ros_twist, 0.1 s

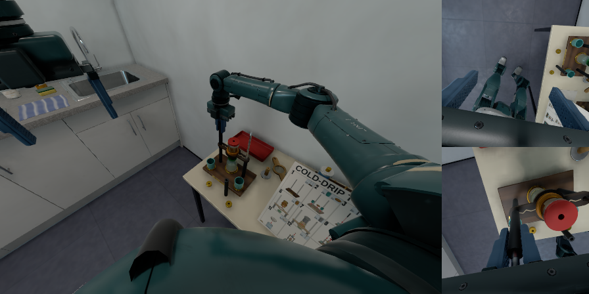R 604 -190 258, 0 0 -100, -86 -52 0, 17. L 389 152 514, 0 0 -100, 33 -94 0, 110. Base. Head -18 45. Camera 107 -26 665, 67 -22 -71, -32 -95 0

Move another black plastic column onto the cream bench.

right_twist: {linear: {x: 0.000, y: 0.000, z: 0.160}, angular: {x: 0.00, y: 0.00, z: 0.00}}
right_gripper: {position: 0.000}
left_twist: {linear: {x: 0.000, y: 0.000, z: 0.000}, angular: {x: 0.00, y: 0.00, z: 0.00}}
left_gripper: {position: 0.110}
cmd_vel: {linear: {x: 0.000, y: 0.000}, angular: {z: 0.00}}
head: {pan: 0.00, tilt: 0.00}
